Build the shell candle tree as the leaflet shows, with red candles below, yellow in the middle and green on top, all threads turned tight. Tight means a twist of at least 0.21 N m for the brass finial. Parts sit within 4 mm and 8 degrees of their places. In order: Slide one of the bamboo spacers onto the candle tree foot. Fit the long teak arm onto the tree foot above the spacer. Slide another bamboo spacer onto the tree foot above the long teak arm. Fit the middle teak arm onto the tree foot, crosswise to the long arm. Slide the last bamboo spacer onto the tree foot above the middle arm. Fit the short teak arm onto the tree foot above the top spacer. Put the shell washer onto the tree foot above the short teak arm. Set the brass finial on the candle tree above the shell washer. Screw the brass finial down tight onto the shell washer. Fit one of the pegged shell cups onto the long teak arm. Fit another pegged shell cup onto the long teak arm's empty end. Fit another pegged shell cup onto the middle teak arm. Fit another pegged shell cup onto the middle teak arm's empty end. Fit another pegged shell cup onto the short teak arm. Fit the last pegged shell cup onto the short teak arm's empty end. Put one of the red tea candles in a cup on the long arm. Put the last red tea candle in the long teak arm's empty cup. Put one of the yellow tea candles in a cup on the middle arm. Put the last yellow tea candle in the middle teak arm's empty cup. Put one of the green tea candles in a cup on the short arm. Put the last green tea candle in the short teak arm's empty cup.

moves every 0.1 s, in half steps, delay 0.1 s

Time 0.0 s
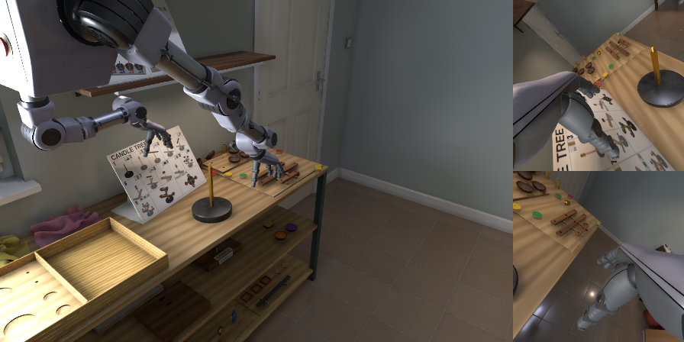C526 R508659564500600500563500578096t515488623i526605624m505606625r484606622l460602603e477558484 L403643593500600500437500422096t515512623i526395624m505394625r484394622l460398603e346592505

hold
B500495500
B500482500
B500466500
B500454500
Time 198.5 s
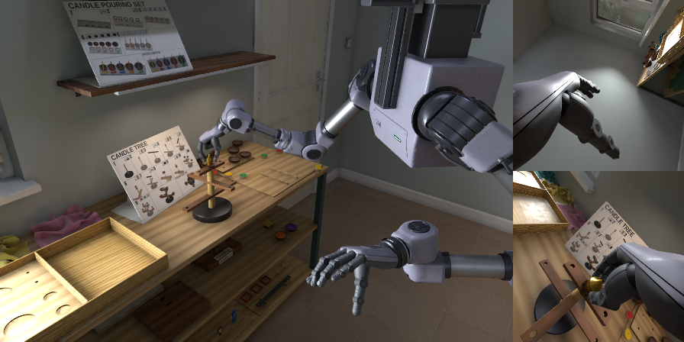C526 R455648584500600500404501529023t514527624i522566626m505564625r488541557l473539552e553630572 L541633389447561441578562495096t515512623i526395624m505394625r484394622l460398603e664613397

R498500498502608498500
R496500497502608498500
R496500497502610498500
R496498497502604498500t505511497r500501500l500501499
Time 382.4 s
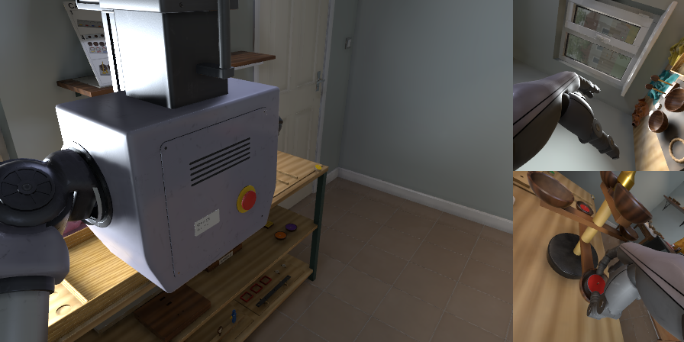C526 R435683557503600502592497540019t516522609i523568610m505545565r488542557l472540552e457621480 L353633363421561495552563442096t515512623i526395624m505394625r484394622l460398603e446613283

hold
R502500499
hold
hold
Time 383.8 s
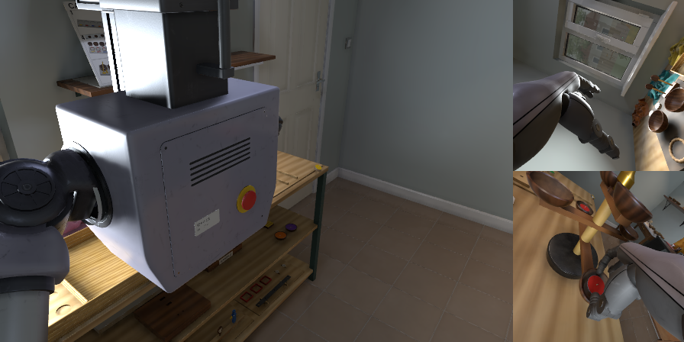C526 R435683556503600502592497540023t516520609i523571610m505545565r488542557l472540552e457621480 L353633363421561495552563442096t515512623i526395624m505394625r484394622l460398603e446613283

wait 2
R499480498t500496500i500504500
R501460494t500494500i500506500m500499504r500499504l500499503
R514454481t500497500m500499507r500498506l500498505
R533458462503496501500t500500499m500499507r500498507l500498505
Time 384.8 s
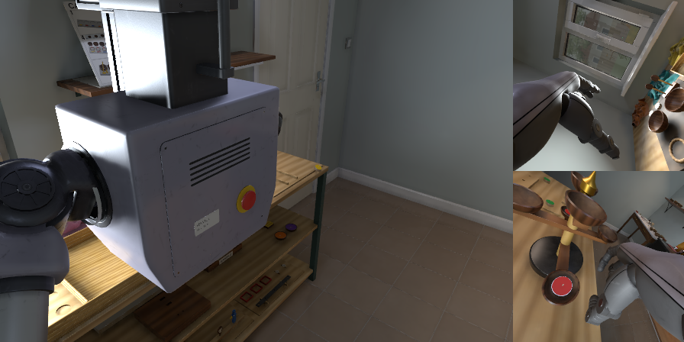C526 R446673545501600506589497545029t516516609i524577610m505543573r489540565l473537558e474636467 L353633363421561495552562442096t515512623i526395624m505394625r484394622l460398603e446613283

R600520445510484505500
R604524459512484507500
R607530481512484507500
R606534503510484508500
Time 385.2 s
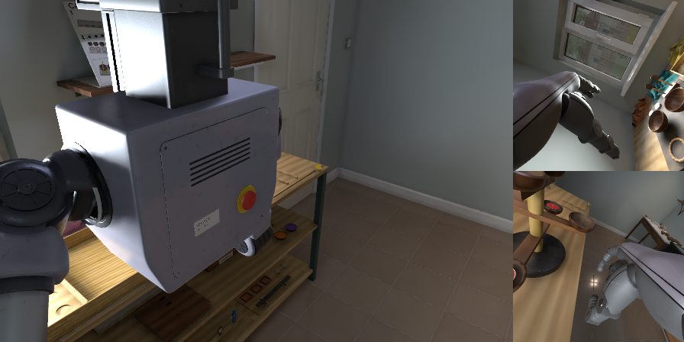C526 R467676533495599514584496555029t516516609i524577610m505543574r489540566l473537560e502644452 L353633363421561495552562442096t515512623i526395624m505394625r484394622l460398603e446613283

R598534530510484508500
R588534552510484508500
R577536572510484508500
R565534582508484509500
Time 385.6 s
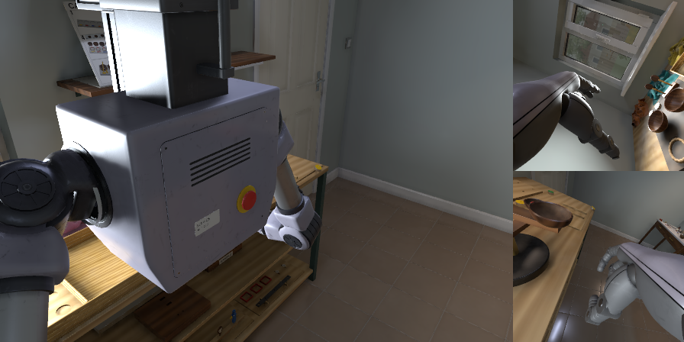C526 R488684539487597521576496564029t516516609i524577610m505543574r489540566l473537560e533636455 L353633363421561495552562442096t515512623i526395624m505394625r484394622l460398603e446613283

R552530592508484509500
R546528601511484510500
R535524603510486508500
R527520597507488507500
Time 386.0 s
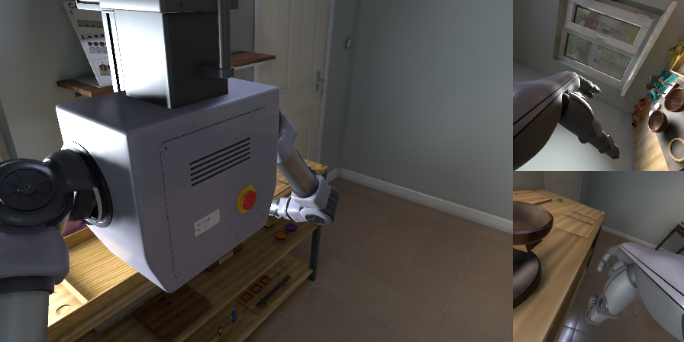C526 R500691558478594525568497573029t516516609i524577610m505543574r489540566l473537560e544626466 L353633363421561495552562442096t515512623i526395624m505394625r484394622l460398603e446613283

R516514580
R509510558504498502500
R502506529
hold
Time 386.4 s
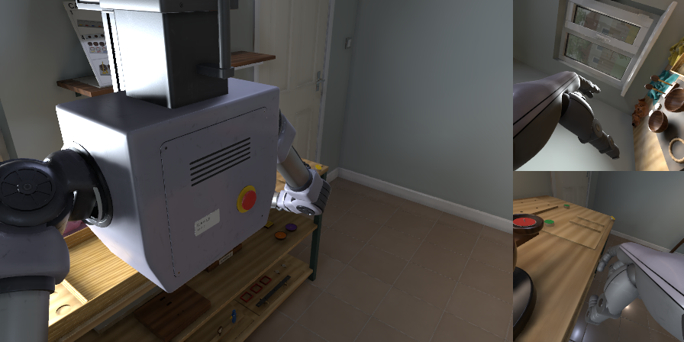C526 R504694575473593526564497577029t516516609i524577610m505543574r489540566l473537560e538625474 L353633364421561495552563442096t515512623i526395624m505394625r484394622l460398603e446613283

hold
hold
hold
hold
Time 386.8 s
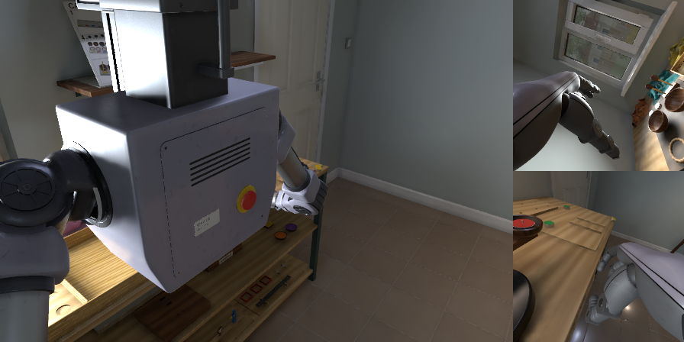C526 R504695577473592527564496577029t516516609i524577610m505543574r489540566l473537560e537626475 L353633363421561495552563442096t515512623i526395624m505394625r484394622l460398603e446613283

B500498500
B500492500
B500485500
B500477500
B500469500
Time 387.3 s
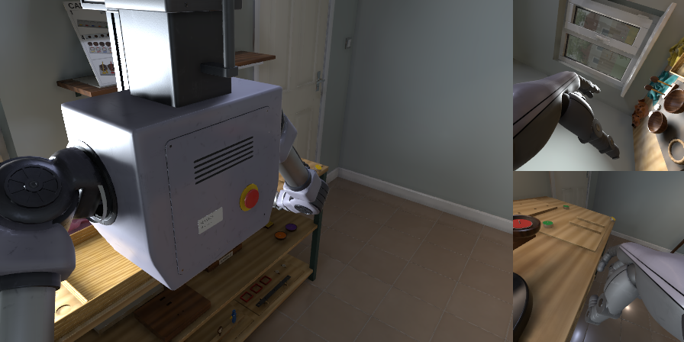C526 R505695579473592527564496577029t516516609i524577610m505543574r489540566l473537560e539626477 L355633366421561495552563442096t515512623i526395624m505394625r484394622l460398603e448613285

B499461500
B499454500
B500448500
B500443500
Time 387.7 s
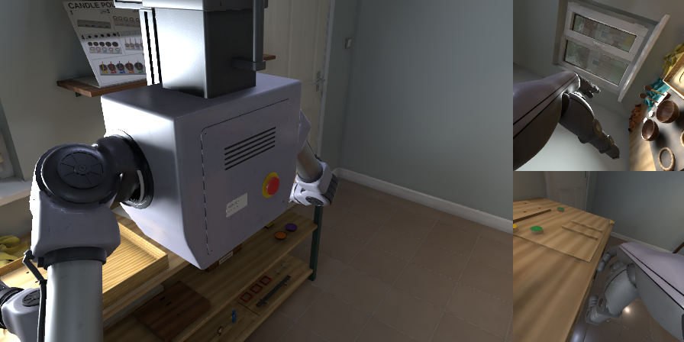C526 R516695591473592527564496577029t516516609i524577610m505543574r489540566l473537560e549626490 L365633378421561495552562442096t515512623i526395624m505394625r484394622l460398603e458613297

B500439500
B499435500
B499431499
B499430499
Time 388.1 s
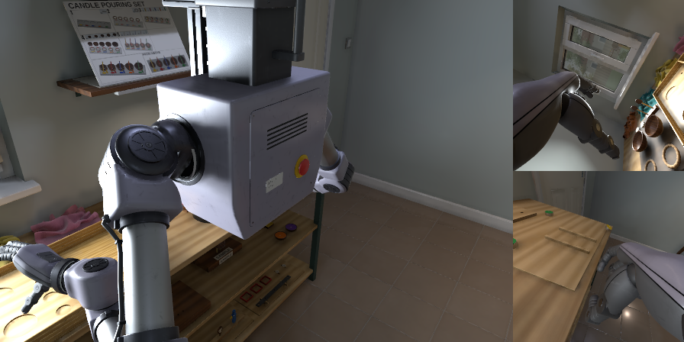C526 R532695611473592527564496577029t516516609i524577610m505543574r489540566l473537560e565626510 L381633398421561495552562442096t515512623i526395624m505394625r484394622l460398603e475613318

B500430500
B500430500
B499428500
B499431500
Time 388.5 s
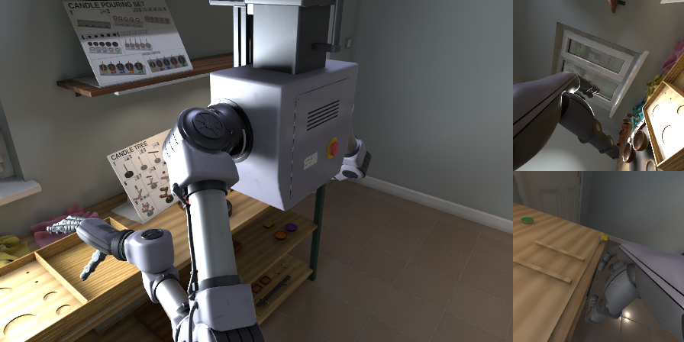C526 R551695635473592527564496577029t516516609i524577610m505543574r489540566l473537560e585626534 L401633422421561495552562442096t515512623i526395624m505394625r484394622l460398603e494613342

B500434500
R496502498 B500438500
B499441500
B499446499
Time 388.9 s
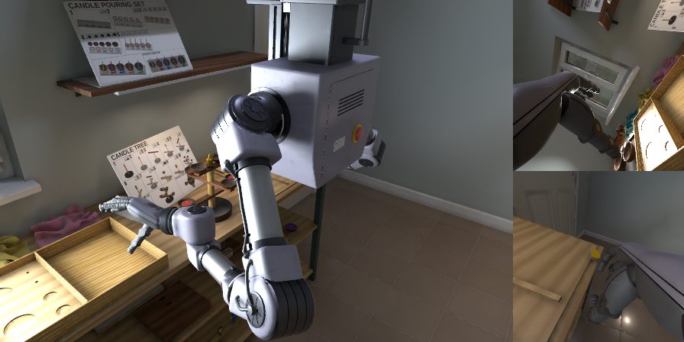C526 R570695658473592527564496577029t516516609i524577610m505543574r489540566l473537560e603626556 L419633445421561495552563442096t515512623i526395624m505394625r484394622l460398603e512613364

B500453499
B500458500
B500465500
B500473500
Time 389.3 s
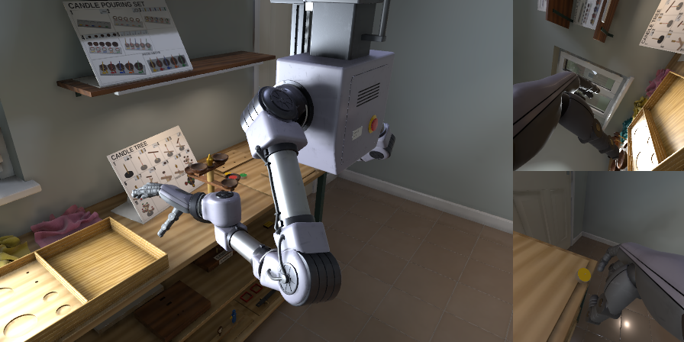C526 R584695675473592527564496577029t516516609i524577610m505543574r489540566l473537560e617626573 L433633462421561495552563442096t515512623i526395624m505394625r484394622l460398603e526613381

B500480500
B500488500
hold
hold
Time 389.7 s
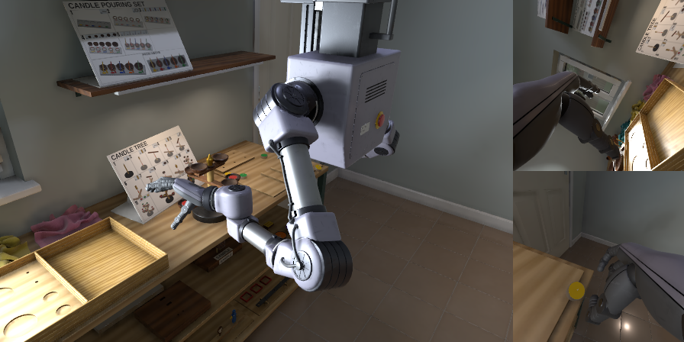C526 R590694682473592527564496577029t516516609i524577610m505543574r489540566l473537560e623626580 L439633469421561495552563442096t515512623i526395624m505394625r484394622l460398603e532613388

hold
hold
hold
hold
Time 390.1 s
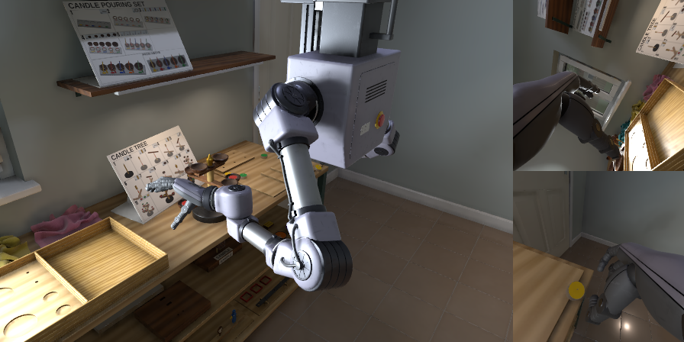C526 R590695682473592527564496577029t516516609i524577610m505543574r489540566l473537560e622626580 L438633469421561495552563442096t515512623i526395624m505394625r484394622l460398603e531613388

hold
R488512508
R476526515
R469540518501500502500
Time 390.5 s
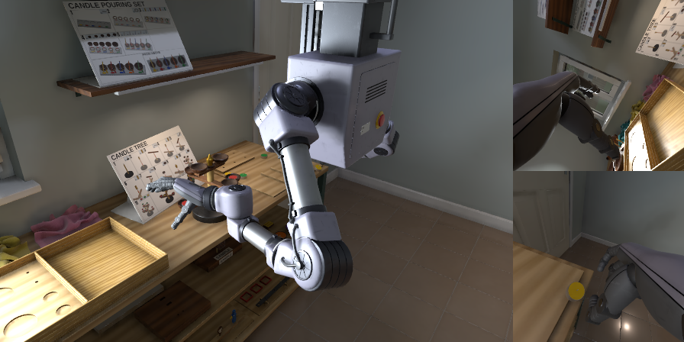C526 R589696682473592527564496577029t516516609i524577610m505543574r489540566l473537560e621627580 L439633469421561495552562442096t515512623i526395624m505394625r484394622l460398603e532613388

R471546518
R478544514500500500500
R486532511
R494518506
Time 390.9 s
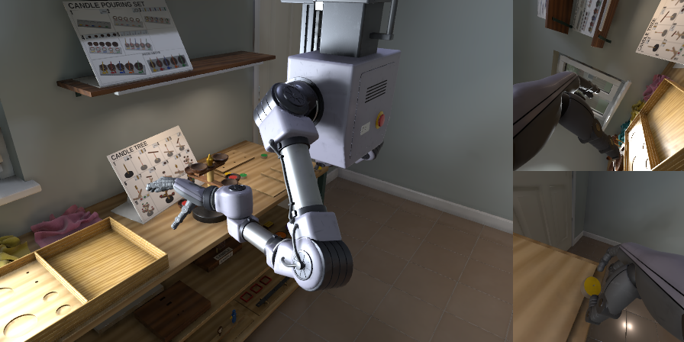C526 R583705686472592527564497577029t516516609i524577610m505543574r489540566l473537560e607632582 L438633469421561495552563442096t515512623i526395624m505394625r484394622l460398603e532613388

hold
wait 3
Ri500499500
Rt500504500i500496500
Ri500495500
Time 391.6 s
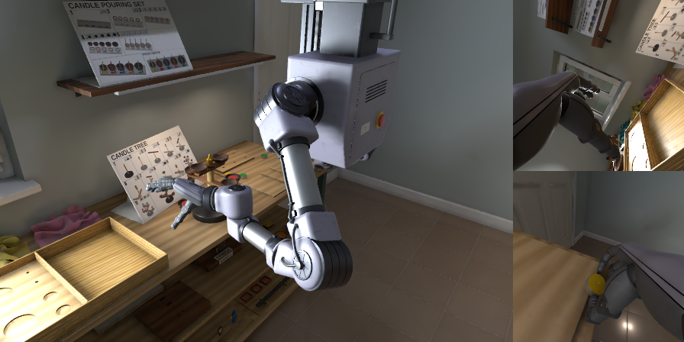C526 R582707687473592527564496577029t516516609i524577610m505543574r489540566l473537560e603632583 L438633469421561495552563442096t515512623i526395624m505394625r484394622l460398603e532613388

Rt500504500i500495500
Rt500505500i500495500
Ri500495500
Rt500502500i500497500
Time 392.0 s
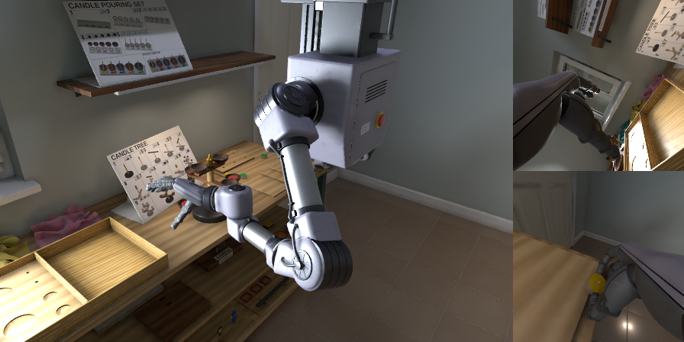C526 R582707687473592527564496577021t516521609i523571610m505543574r489540566l473537560e603632583 L438633469421561495552563442096t515512623i526395624m505394625r484394622l460398603e532613388

Rt500500499i500498499l500500499
R500498500t501502498i500496497m500500497r500500497l500500497
R500488500i500496498
R500476500t501505499i500495499m500500497r500500497
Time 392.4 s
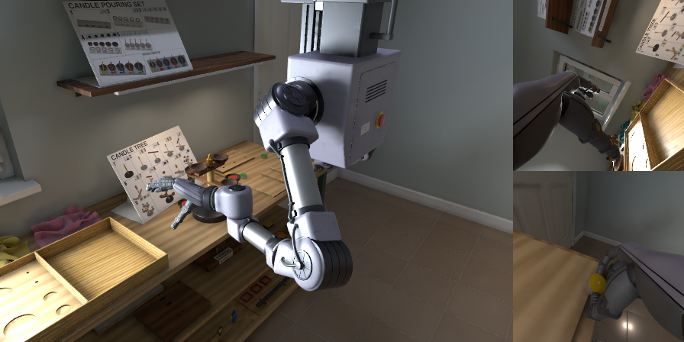C526 R582706687473592527564496577020t516521608i523569609m505543572r489540564l473537558e604632583 L438633469421561495552563442096t515512623i526395624m505394625r484394622l460398603e532613388

R496458498t500504499m500500497r500500497l500500498
R488446493499496498500m500500497l500500498
R467438486496484498500t500504499m500500497r500500497l500500498
R446436475494474494500m500500497r500501497l500501498
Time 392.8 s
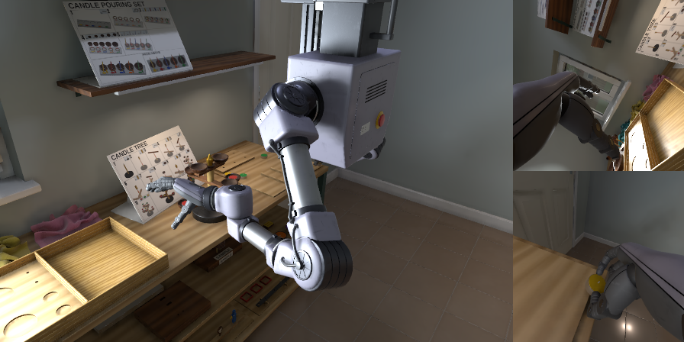C526 R580697686473593526562496578019t515522608i523569610m505543569r489540561l473537555e610630582 L439633469421561495552563442096t515512623i526395624m505394625r484394622l460398603e531613388

R432440468495468492500m500500497l500501498
R422446465493466490500
R421452463493464490500i500495497m500501498r500501499l500501499
R418456462495466492500
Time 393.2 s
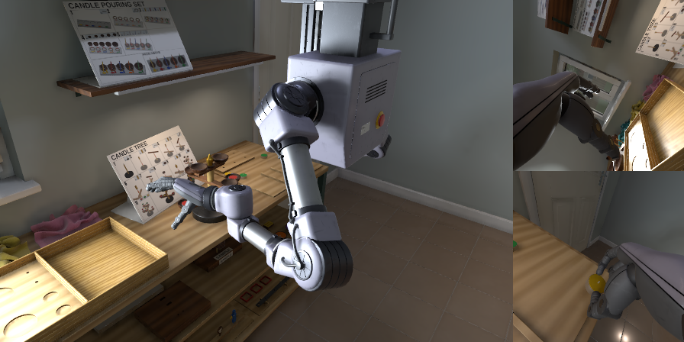C526 R566684679474595516542496590019t515522608i523569610m505544565r488541558l473538553e615629581 L438633469421561495552562442096t515512623i526395624m505394625r484394622l460398603e532613388

R417458461495466492500
R417460461496466491500
R418462462498466489500
R425468465497470492500
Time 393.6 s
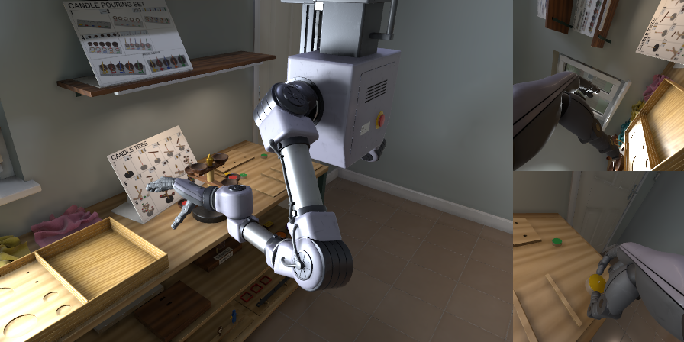C526 R548675670478597507518496598019t515522608i523569610m505544564r488542558l473539553e610632580 L438633469421561495552563442096t515512623i526395624m505394625r484394622l460398603e532613388

R441476471497480495500
R458482479
R478492488500498500500
hold
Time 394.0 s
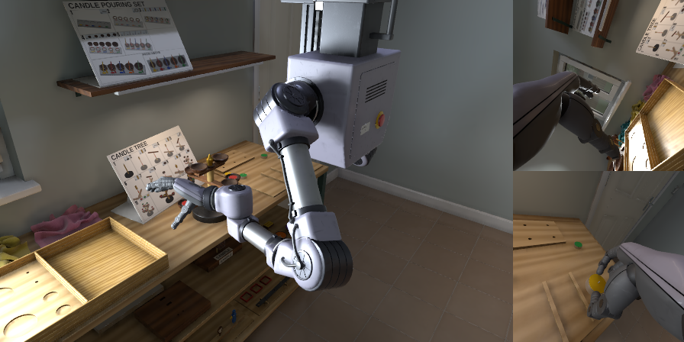C526 R537671664481598504506497600019t515522608i523569610m505545564r488542558l473539553e601636578 L438633469421561495552563442096t515512623i526395624m505394625r484394622l460398603e532613388

hold
hold
B500500501
B500499508
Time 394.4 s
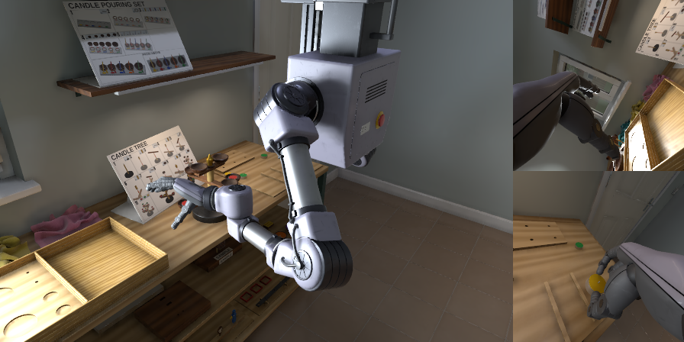C526 R537671664481598504506497600019t515522608i523569610m505545564r488542558l473539553e600636577 L438633469421561495552563442096t515512623i526395624m505394625r484394622l460398603e532613388

B499496520
B498493535
B498490549
B497488561
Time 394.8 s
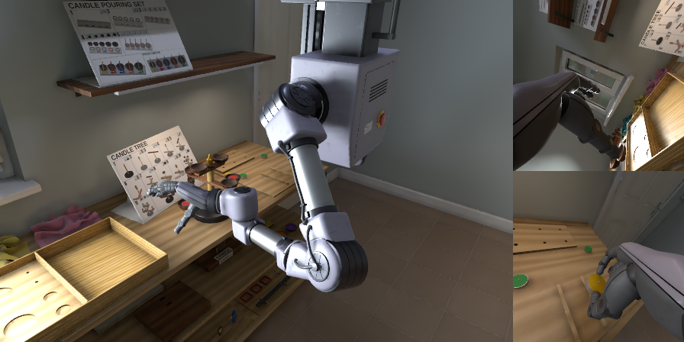C526 R525671663481598503498497600019t515522608i523569610m505545564r488542558l473539553e597636580 L442633461422561489556562446096t515512623i526395624m505394625r484394622l460398603e538613388

B497487567
B497486571
B497485572
B497485572
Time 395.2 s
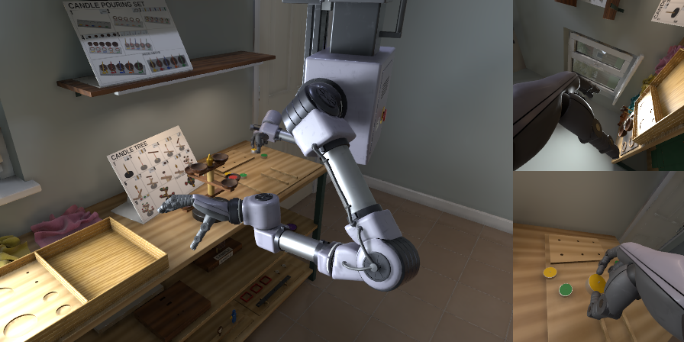C526 R495671657481598499478497597019t515522608i523569610m505545564r488542558l473539553e582636590 L455633443425561474566563458096t515512623i526395624m505394625r484394622l460398603e563613390

B498487566
B498489557
B498491548
B498493536
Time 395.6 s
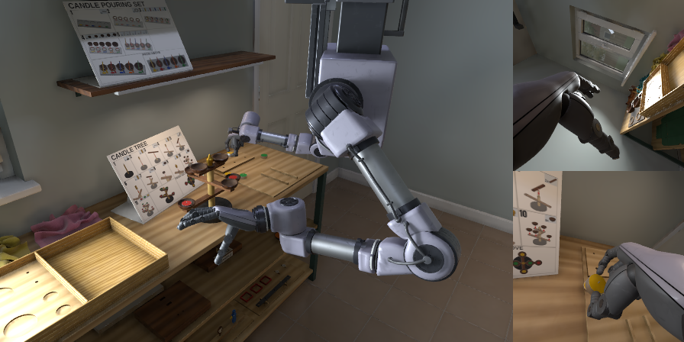C526 R469671646481598495460497592019t515522608i523569610m505545564r488542558l473539553e566636597 L470633428432561460573563472096t515512623i526395624m505394625r484394622l460398603e587613397

B499496520
hold
hold
hold
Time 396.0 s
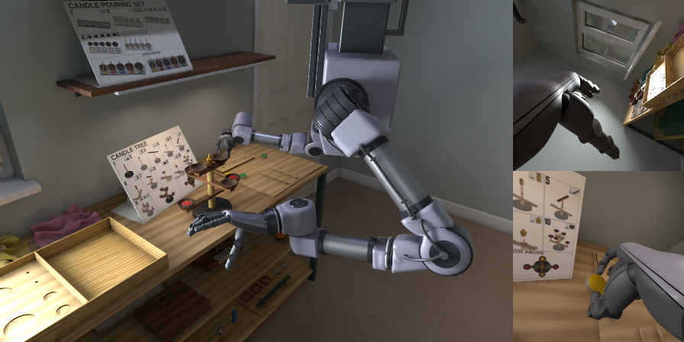C526 R462671642481598494455497589019t515522608i523569610m505545564r488542558l473539553e561636599 L475633424434561456574563475096t515512623i526395624m505394625r484394622l460398603e596613401

hold
hold
R493482488500498500500
R485464475502494498500
R470446460504482496500
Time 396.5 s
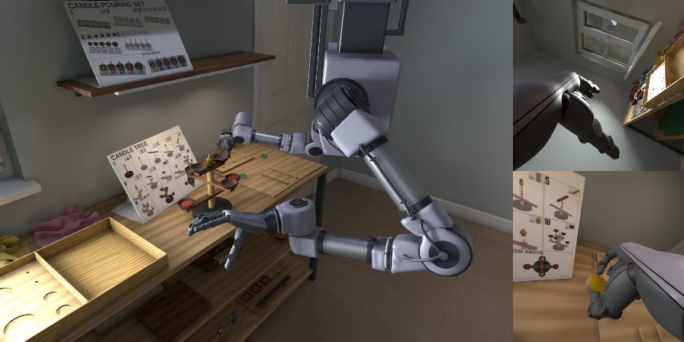C526 R462669641481598494455497589019t515522608i523569610m505545564r488542558l473539553e561636599 L475633425434561456574562475096t515512623i526395624m505394625r484394622l460398603e596613401

R461436446504472492500
R455434434503468490500
R452440428506466492500
R448450423508466492500
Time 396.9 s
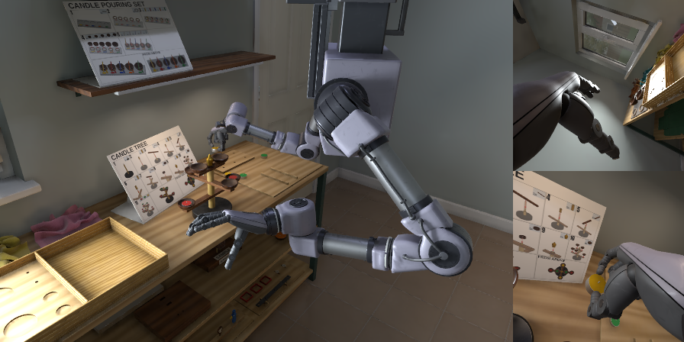C526 R455657630487599494440497580019t515522608i523569610m505545564r488542558l473539553e551637593 L475633425434561456574563475096t515512623i526395624m505394625r484394622l460398603e596613401

R446464419508466492500
R442484415508466492500
R444504415508466494500
R450528424508468494500
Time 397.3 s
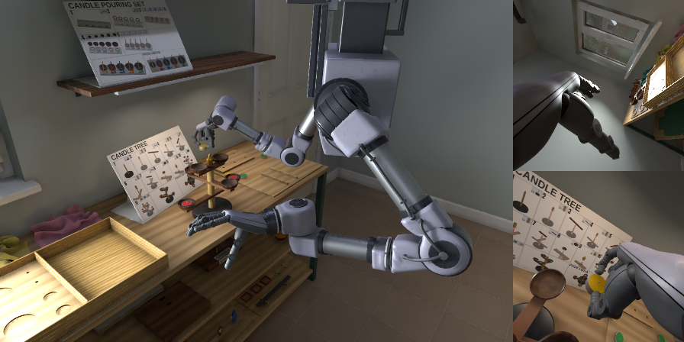C526 R443649613494600497421497562019t515522608i523569610m505545564r488542558l473539553e535638578 L475633425434561456574563475096t515512623i526395624m505394625r484394622l460398603e596613401

R461544438506474496500
R476544463504484498500
R489536483
R498518496
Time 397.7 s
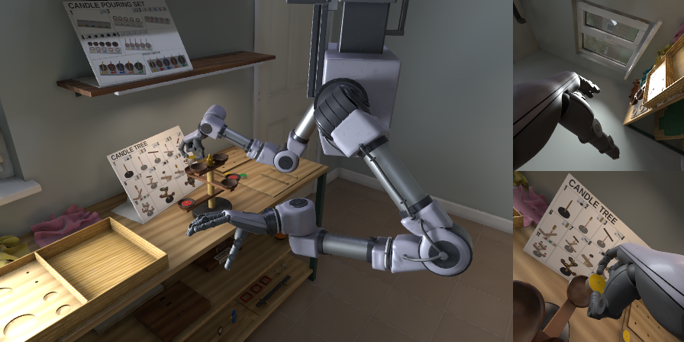C526 R435656600498600501411498545019t515522608i523569610m505545564r488542558l473539553e529638565 L475633424434561456574563475096t515512623i526395624m505394625r484394622l460398603e596613401

R500506498
hold
hold
R500512502
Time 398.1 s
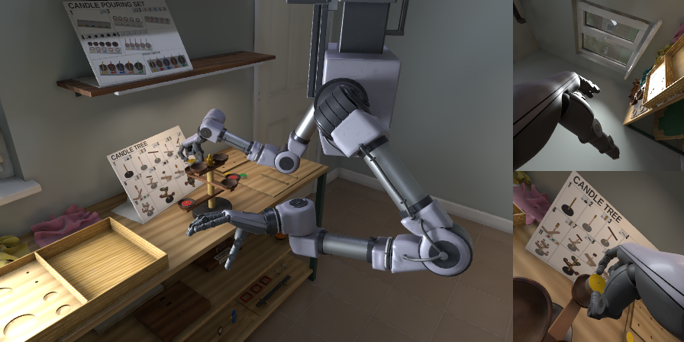C526 R434659599498600502411498545019t515522608i523569610m505545564r488542558l473539553e530638564 L475633424434561456574563475096t515512623i526395624m505394625r484394622l460398603e596613401

R500526502
R502534500
R502532498
R500526498
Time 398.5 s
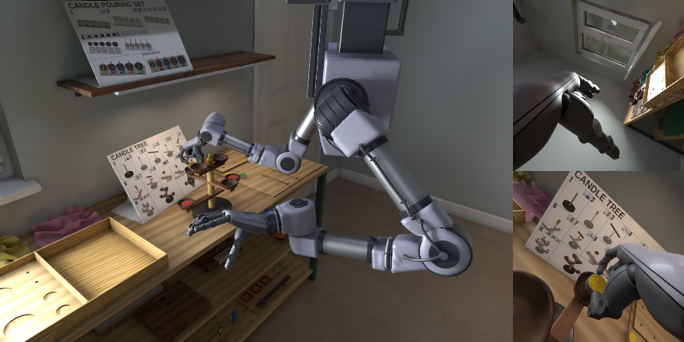C526 R435663600498600502411498545019t515522608i523569610m505545564r488542558l473539553e531639564 L475633425434561456574562475096t515512623i526395624m505394625r484394622l460398603e596613401

R500520500
hold
hold
hold
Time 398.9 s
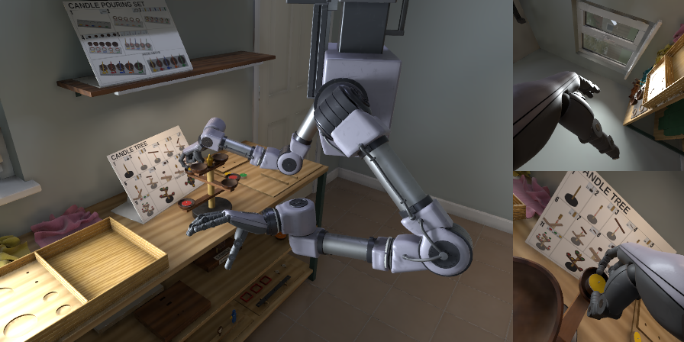C526 R435668599498600501411498545019t515522608i523569610m505545564r488542558l473539553e532639564 L475633425434561456574563475096t515512623i526395624m505394625r484394622l460398603e596613401

Rt500502500i499496499
Rt500501500i500499500
Rt500499500i500501500
hold
Rt500498500i500501500
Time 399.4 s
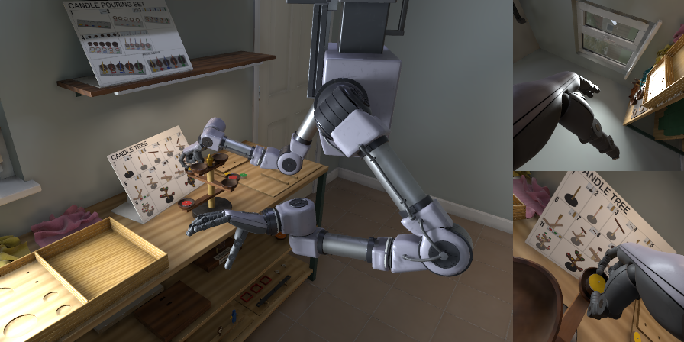C526 R435668599498600501411498545020t515522608i523569610m505545564r488542558l473539553e532639564 L475633425434561456574563475096t515512623i526395624m505394625r484394622l460398603e596613401

Ri500501500
hold
Rt500499500i500501500
Rt500499500
Ri500501500
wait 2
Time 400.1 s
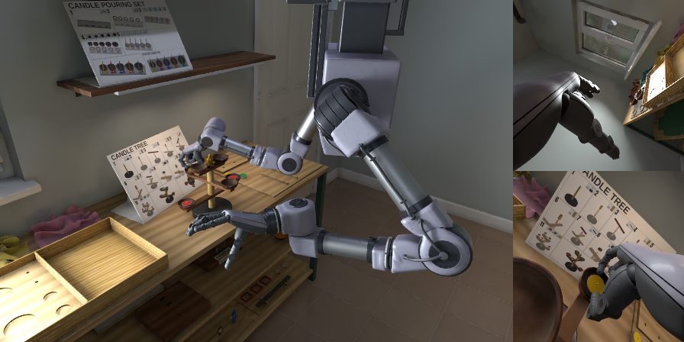C526 R435667599498600501411498545022t515520608i523570610m505545564r488542558l473539553e532639564 L475633425434561456574563475096t515512623i526395624m505394625r484394622l460398603e596613401

Ri500501500
hold
R500490500t500495501i500504500
R500470500t500493501i500505500m500499504r500499504l500499503
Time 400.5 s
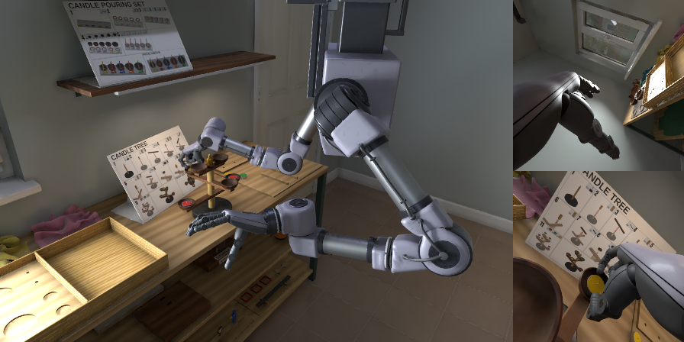C526 R435667599498600501411498545023t515520608i523571610m505545564r488542558l473539553e532639564 L475633425434561456574563475096t515512623i526395624m505394625r484394622l460398603e596613401

R502448502t500495500m500499507r500499505l500499504
R506432508t500499500m500499507r500499506l500499505
R518434529t500502500m500500505r500499505l500499504
R531446560m500500503
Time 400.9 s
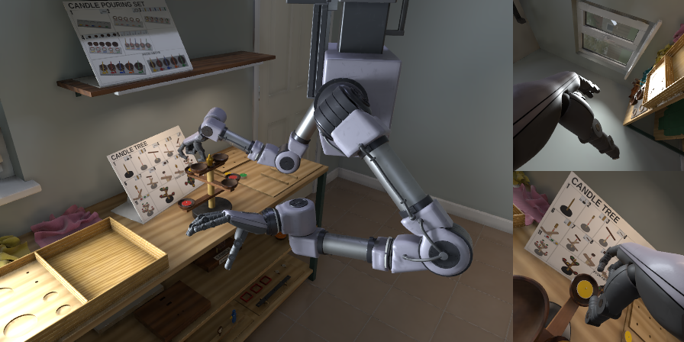C526 R436656601498600501411497545030t515515609i524576610m505543571r489541563l473538557e530638565 L475633424434561456574563475096t515512623i526395624m505394625r484394622l460398603e596613401

R542468584
R547490594m500500501l500500501
R549512594500502500500m500500501
R549524594
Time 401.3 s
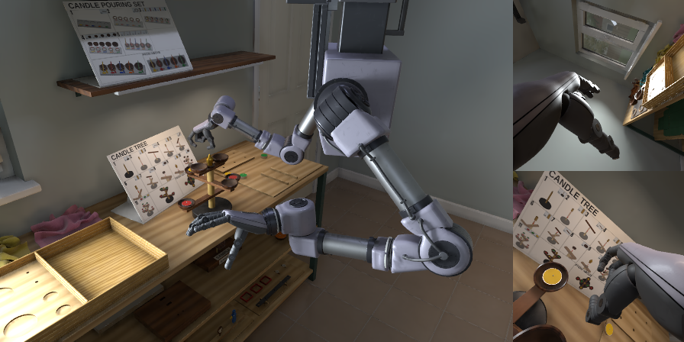C526 R445651618498600502411498545028t515516609i524576610m505543574r489540566l473537559e536637583 L475633425434561457574563475096t515512623i526395624m505394625r484394622l460398603e596613401

R547534592500502500500
R545540592
R542546586
R540550582500502502500
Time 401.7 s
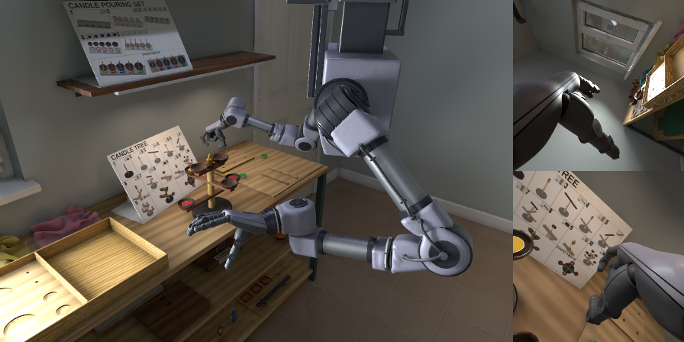C526 R454658638498600502411498546028t515516609i524576610m505543574r489540566l473537560e551632603 L475633425434561457574563475096t515512623i526395624m505394625r484394622l460398603e596613401

R540556582
R538562578500502500500
R536570572500502500500
R533578566
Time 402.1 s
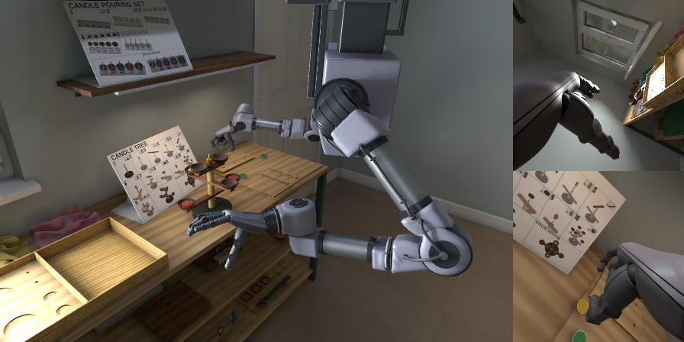C526 R463671655498600501412498547028t515516609i524576610m505543574r489540566l473537560e561626614 L475633425434561457574562475096t515512623i526395624m505394625r484394622l460398603e596613401

R527580555500502502500
R518578539
R509564522
R504546508
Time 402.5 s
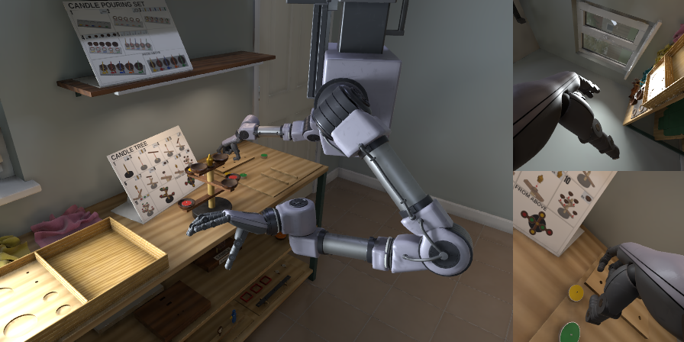C526 R468687666498600501412498548028t515516609i524576610m505543574r489540566l473537560e561626614 L475633425434561456574563475096t515512623i526395624m505394625r484394622l460398603e596613401

R500524502
hold
hold
R498504498
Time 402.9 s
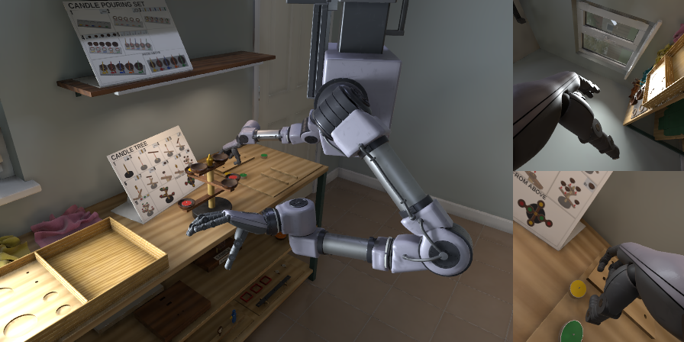C526 R468692667497600501412497548028t515516609i524576610m505543574r489540566l473537560e558627612 L475633425434561456574563475096t515512623i526395624m505394625r484394622l460398603e596613401

R496518492
R491532486500502498500
R491546484
R493552486
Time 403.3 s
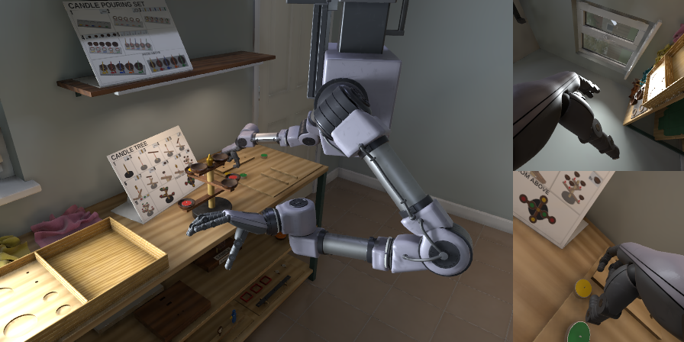C526 R467696665498600501413498549028t515516609i524576610m505543574r489540566l473537560e556629610 L475633425434561456574562475096t515512623i526395624m505394625r484394622l460398603e596613401

R496546494
R498536498
R498518500
hold
